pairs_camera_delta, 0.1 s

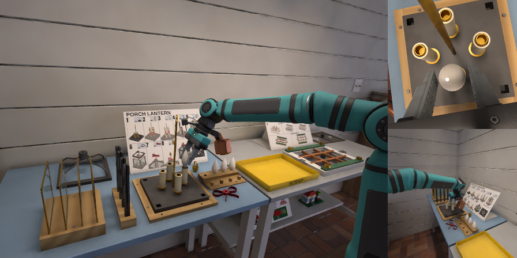R -33 123 912, -49 87 4, -49 -32 81, 41. Base. Camera 555, 7 -95 -31

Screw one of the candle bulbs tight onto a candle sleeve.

position x=-1 y=+0 z=+0 rotation rx=+2.1 ry=-33.2 rz=-11.0 | base forward=+0 left=+0 turn_left=+0.0
